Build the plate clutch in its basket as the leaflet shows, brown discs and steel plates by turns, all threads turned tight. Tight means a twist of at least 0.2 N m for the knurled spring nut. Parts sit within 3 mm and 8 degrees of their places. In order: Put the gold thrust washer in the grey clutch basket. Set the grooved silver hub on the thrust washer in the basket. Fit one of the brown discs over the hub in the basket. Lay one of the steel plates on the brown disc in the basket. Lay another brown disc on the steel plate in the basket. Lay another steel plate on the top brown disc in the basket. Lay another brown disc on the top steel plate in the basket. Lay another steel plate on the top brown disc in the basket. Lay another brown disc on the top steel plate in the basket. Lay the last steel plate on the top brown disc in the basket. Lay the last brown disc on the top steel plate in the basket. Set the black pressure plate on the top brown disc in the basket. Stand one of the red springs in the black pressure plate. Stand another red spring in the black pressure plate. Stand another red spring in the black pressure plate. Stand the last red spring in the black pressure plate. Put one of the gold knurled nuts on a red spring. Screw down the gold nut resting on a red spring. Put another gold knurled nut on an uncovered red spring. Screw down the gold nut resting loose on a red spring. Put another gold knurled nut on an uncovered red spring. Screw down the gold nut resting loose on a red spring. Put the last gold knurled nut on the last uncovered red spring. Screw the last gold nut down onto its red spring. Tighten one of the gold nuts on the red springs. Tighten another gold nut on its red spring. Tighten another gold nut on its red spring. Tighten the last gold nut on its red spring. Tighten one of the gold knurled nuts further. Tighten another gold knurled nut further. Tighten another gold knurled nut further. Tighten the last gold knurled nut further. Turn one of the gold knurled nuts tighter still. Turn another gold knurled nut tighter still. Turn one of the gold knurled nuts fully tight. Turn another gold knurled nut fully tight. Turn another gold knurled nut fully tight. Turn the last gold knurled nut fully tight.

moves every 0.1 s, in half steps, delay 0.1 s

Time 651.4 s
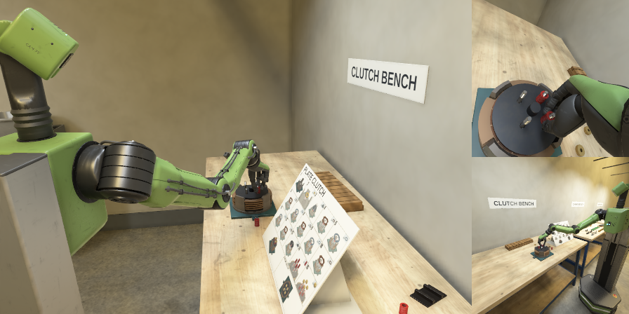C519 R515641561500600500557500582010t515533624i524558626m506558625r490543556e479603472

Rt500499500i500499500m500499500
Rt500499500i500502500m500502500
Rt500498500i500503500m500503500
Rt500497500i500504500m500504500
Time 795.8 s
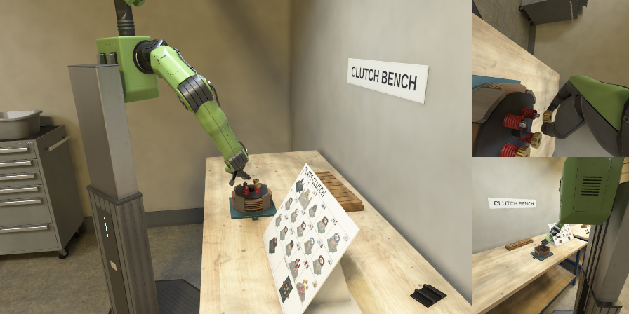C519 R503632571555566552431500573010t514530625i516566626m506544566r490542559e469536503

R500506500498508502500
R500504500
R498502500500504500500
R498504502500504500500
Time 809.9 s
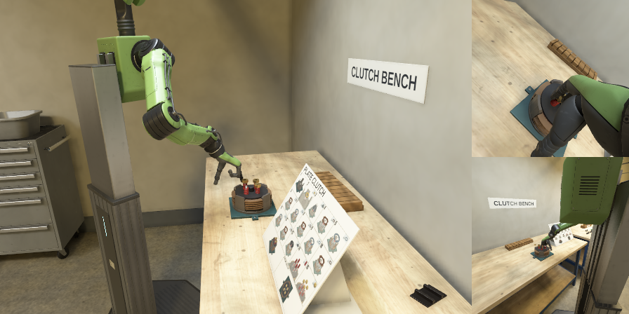C519 R488635570492600499595508530071t515488623i520604625m506543575r490540566e442556500

R516500497499502498500i499505498
R515500493499504498500i498503498
R512500490
R509500489500504500500i497499500
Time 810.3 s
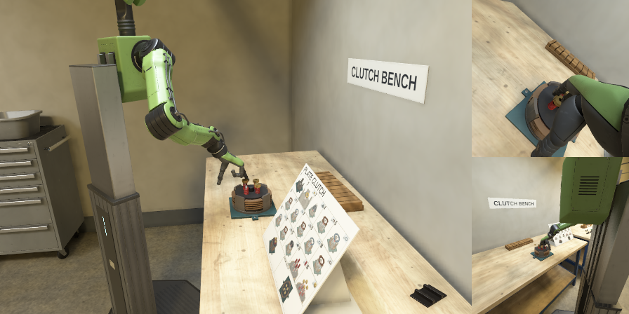C519 R491635570493600499596507528074t515488623i519611622m506543575r490540566e444556501

R506500486498506501500
R501502483499508502500i496498500
R496500480499506502500
R492500481497506503500i495495501
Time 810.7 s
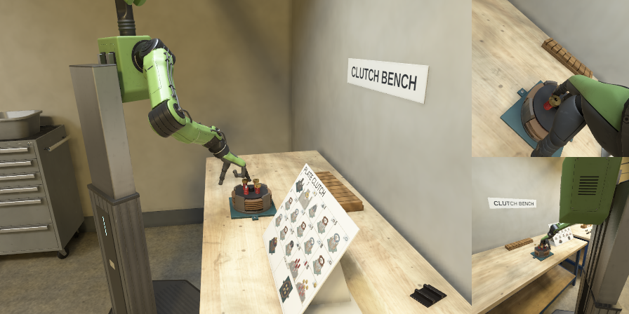C519 R493635568493600499596507525074t515488623i519611622m506543575r490540566e446553500

R487500483497506503500i494494502
R482500489i496492503
R479500494499500504500i499492503
R479500498
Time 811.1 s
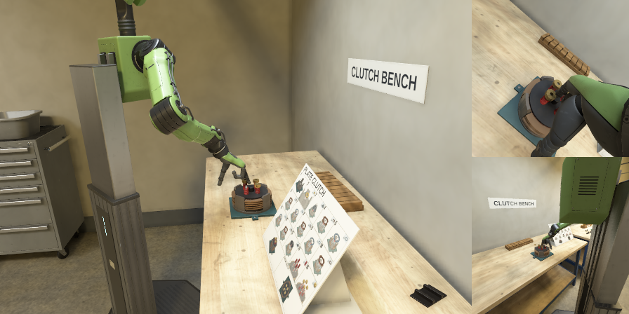C519 R491635565491600498597509522073t515488623i512609622m506543575r490540566e448551499

R480498504501496502500i503493503
R481498508501496502500i504495502
R485498511501494502500i505497502
R488500514502494499500i505499501
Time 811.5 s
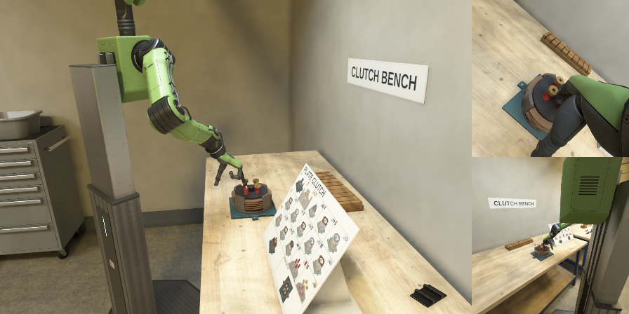C519 R488635565489599498597511523070t515488623i511602624m506543575r490540566e446550498

R489500520502492499500i506500501
R492500523502490499500i507501501
R496500522504490499500i508505499
R503500518501492498500i506509498
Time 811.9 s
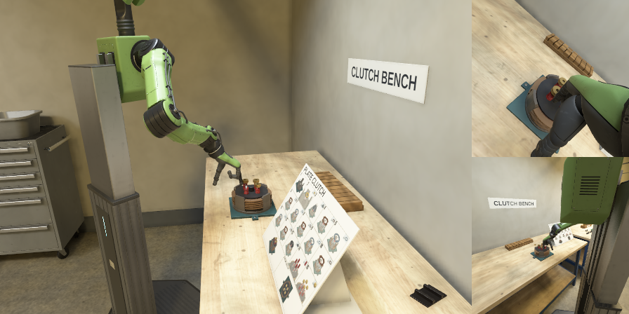C519 R487635567490599498596510526067t515488623i513596626m506543575r490540566e443554499

R508500512501496498500i504511497
R511502509501498498500i502513496
R514502506i500513495
R516500504501500498500i498511496
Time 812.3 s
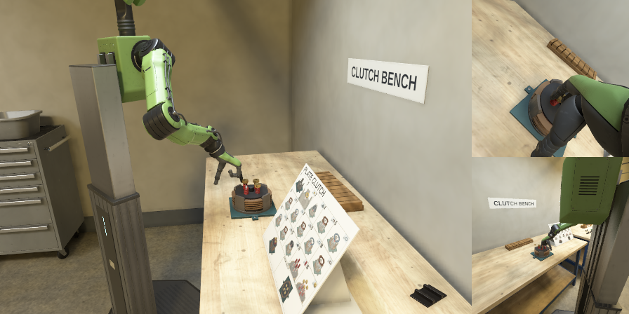C519 R488635570492600498595509529069t515488623i521601626m506543575r490540566e442556500

Ri497507497
Ri497505498
R502500499500502500500i498502499
Ri498499500
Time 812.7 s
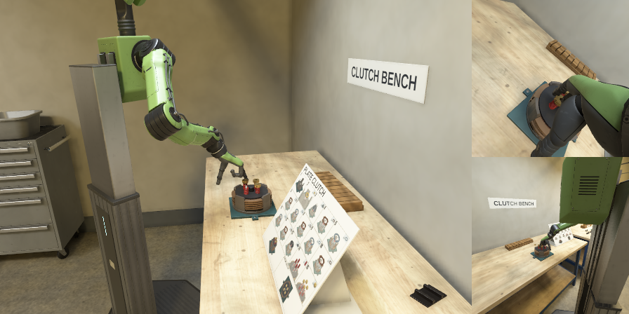C519 R490635571493600499595507529074t515488623i519612622m506543575r490540566e443556501

Ri497497501
R506500498i496496501
R509500495500502500500i496495502
R512500490500504500500i496495502
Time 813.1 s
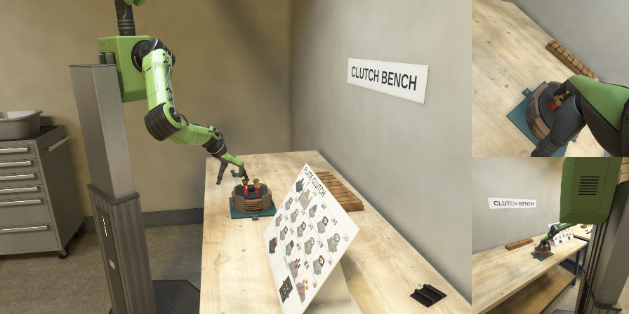C519 R490635571493600499596507529074t515488623i517611622m506543575r490540566e443556501

R508502485498506501500i496495502
R505502482498506501500i496494502
R501502481499506502500i496493502
R496500480499506502500i497492503
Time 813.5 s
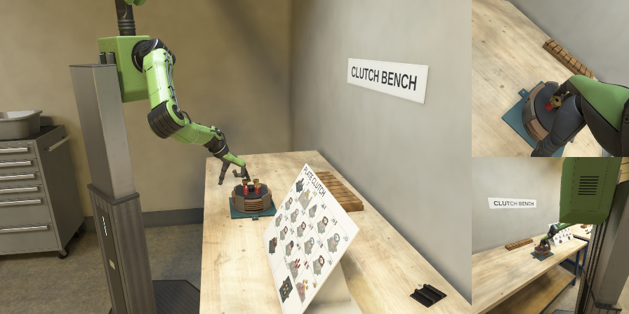C519 R492635569493600499596507526074t515488623i516610622m506543575r490540566e446554500

R492500481497506503500i498490503
R485500486497506503500i499490504
R483500491499504504500i500490503
R480498496i502492503
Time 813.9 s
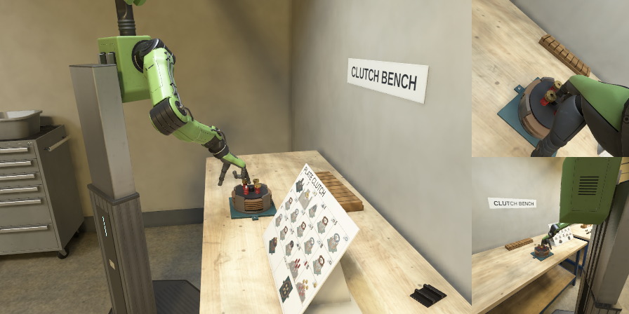C519 R492635565491600498597509522072t515488623i512607623m506543575r490540566e447551499

R482498501501498502500i503493503
R483498505501496502500i503498501
R485498507501494502500i504499501
R486498510i504502500
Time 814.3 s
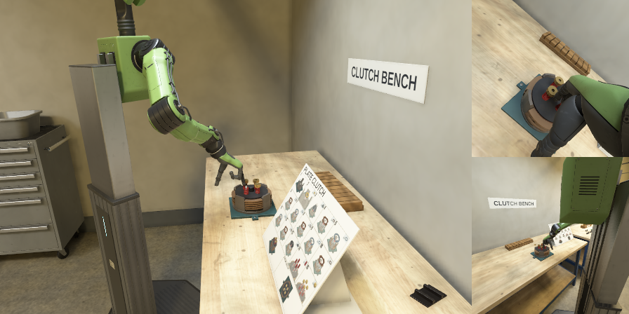C519 R489635565489599498597511522068t515488623i512599625m506543575r490540566e447550498

R488498514500494500500i504505499
R493500517502492499500i505506499
R498500520501492498500i505508498
R503500518501494498500i503509497
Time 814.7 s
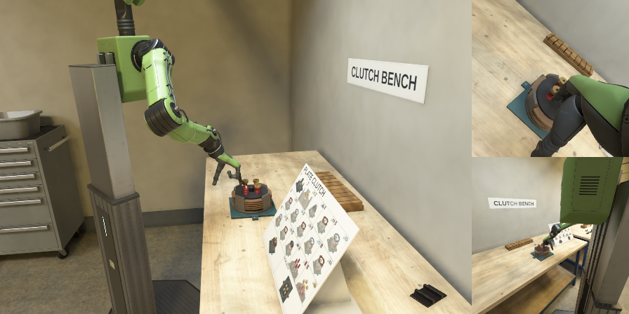C519 R486635567489599498596511525068t515488623i515598626m506543575r490540566e444552499

R507500517503494497500i502511496
R510500514i501513496
R514500511501498498500i500514495
R517500507501500498500i500515494
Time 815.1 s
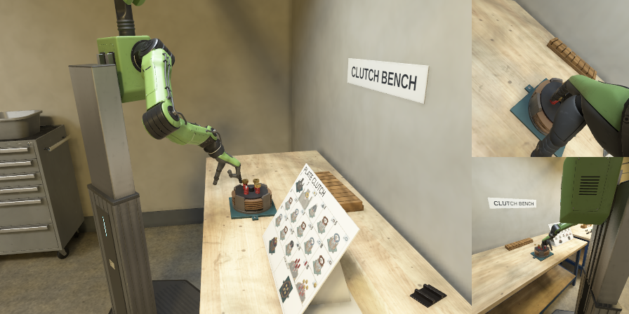C519 R487635569491600498595509529068t515488623i518599626m506543575r490540566e442555500

R520502502501502498500i499512495
R520502498i499511495
R517502495499504498500i498506497
R512500490
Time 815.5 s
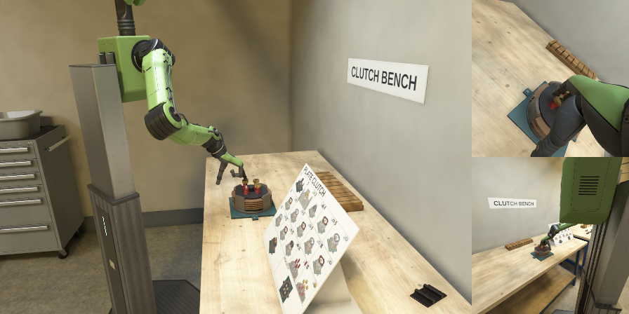C519 R490635570493600499595507529074t515488623i520610622m506543575r490540566e443556501

R509500487498506501500i497501499
R506500486498506501500i496500500
R502500485499506502500i496498501
R497500484499506502500i495496501
